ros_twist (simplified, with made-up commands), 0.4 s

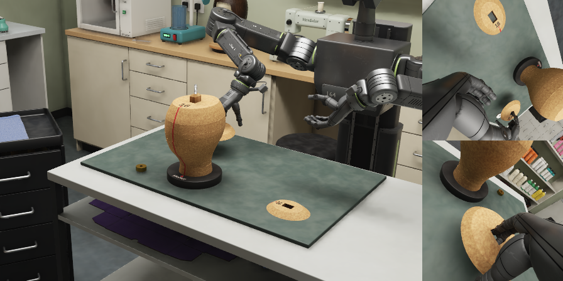R 452 -265 954, -1 0 -100, 92 -40 -1, 73, tips 13 -11 103, 16 83 106, 4 67 106, -8 33 55, -18 33 50. L 558 73 1111, 1 -100 3, -5 3 100, 46, tips 13 -10 104, 17 -68 105, 3 -69 106, -10 -69 102, -23 -70 92. Base. Camera 1923 733 1591, -76 -54 -36, -59 81 2

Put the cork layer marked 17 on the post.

right_twist: {linear: {x: 0.017, y: 0.157, z: 0.136}, angular: {x: 0.01, y: -0.04, z: 1.19}}
right_gripper: {position: 0.073}
right_thumb: {thumb_x: 0.000, thumb_y: 0.000, thumb_z: 0.000}
right_index: {index_x: 0.012, index_y: 0.000, index_z: 0.001}
right_middle: {middle_x: 0.000, middle_y: -0.012, middle_z: -0.001}
right_ring: {ring_x: 0.000, ring_y: 0.000, ring_z: 0.000}
right_little: {little_x: 0.000, little_y: 0.000, little_z: 0.000}
left_twist: {linear: {x: 0.036, y: -0.054, z: -0.008}, angular: {x: -0.02, y: -0.03, z: -0.24}}
left_gripper: {position: 0.046}
left_thumb: {thumb_x: 0.000, thumb_y: 0.000, thumb_z: 0.000}
left_index: {index_x: 0.000, index_y: 0.000, index_z: 0.000}
left_middle: {middle_x: 0.000, middle_y: 0.000, middle_z: 0.000}
left_ring: {ring_x: 0.000, ring_y: 0.000, ring_z: 0.000}
left_little: {little_x: 0.000, little_y: 0.000, little_z: 0.000}
cmd_vel: {linear: {x: 0.000, y: 0.000}, angular: {z: 0.000}}
